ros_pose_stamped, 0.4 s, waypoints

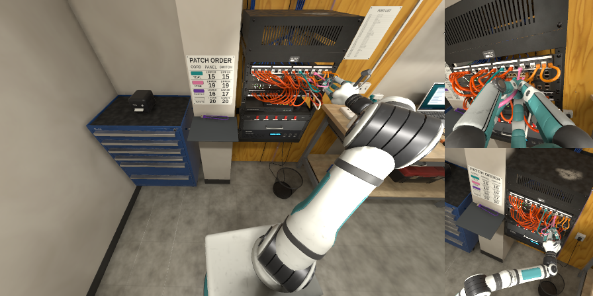R 662 -441 1319, 99 9 7, 10 -43 -90, 0, tips 0 -11 147, 6 -4 150, 3 5 150, -6 6 151, -11 -2 146. Base. Camera 21 172 1622, 68 -10 -73, -15 -99 0
pose: {position: {x: 0.6618, y: -0.4412, z: 1.3185}, orientation: {x: -0.592, y: 0.336, z: -0.603, w: 0.415}}
gripper: {position: 0.0004}
thumb: {thumb_x: 0.0000, thumb_y: -0.0107, thumb_z: 0.1466}
index: {index_x: 0.0063, index_y: -0.0042, index_z: 0.1503}
middle: {middle_x: 0.0033, middle_y: 0.0047, middle_z: 0.1498}
ring: {ring_x: -0.0058, ring_y: 0.0058, ring_z: 0.1506}
little: {little_x: -0.0105, little_y: -0.0018, little_z: 0.1464}
base: {forward: 0.0000, left: 0.0000, turn_left: 0.000}

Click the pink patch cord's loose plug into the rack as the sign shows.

pose: {position: {x: 0.6650, y: -0.4428, z: 1.3186}, orientation: {x: -0.571, y: 0.364, z: -0.591, w: 0.439}}
gripper: {position: 0.0560}
thumb: {thumb_x: 0.0000, thumb_y: 0.0222, thumb_z: 0.1207}
index: {index_x: -0.0407, index_y: 0.0129, index_z: 0.1013}
middle: {middle_x: -0.0255, middle_y: -0.0351, middle_z: 0.1012}
ring: {ring_x: 0.0251, ring_y: -0.0348, ring_z: 0.1006}
little: {little_x: 0.0304, little_y: 0.0090, little_z: 0.1052}
base: {forward: -0.0001, left: 0.0000, turn_left: 0.000}
